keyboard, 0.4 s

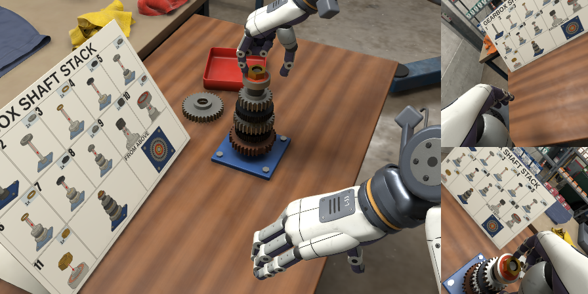R 81 488 727, 0 100 0, -99 0 14, 36, tips 15 12 124, 15 82 125, 7 44 74, -10 40 66, -22 39 59. L 112 506 335, 0 100 0, 99 0 -16, 96, tips 15 12 123, 21 -106 124, 4 -106 125, -13 -107 122, -28 -104 102. Base. Camera 1435, 0 69 73, 100 0 0

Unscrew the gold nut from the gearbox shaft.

R> d11 s16
